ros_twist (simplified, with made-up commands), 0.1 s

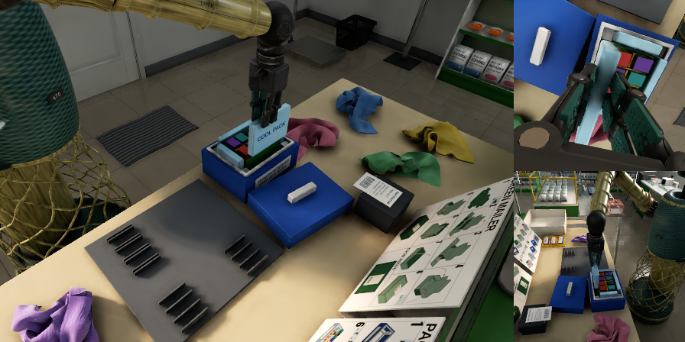R 814 38 251, 0 -1 -100, -89 46 0, 20. Base. Camera 969 -676 756, -16 70 -69, 96 28 6

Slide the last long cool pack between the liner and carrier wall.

twist: {linear: {x: -0.002, y: 0.014, z: -0.006}, angular: {x: 0.00, y: 0.00, z: 0.00}}
gripper: {position: 0.010}
cmd_vel: {linear: {x: 0.000, y: 0.000}, angular: {z: 0.00}}
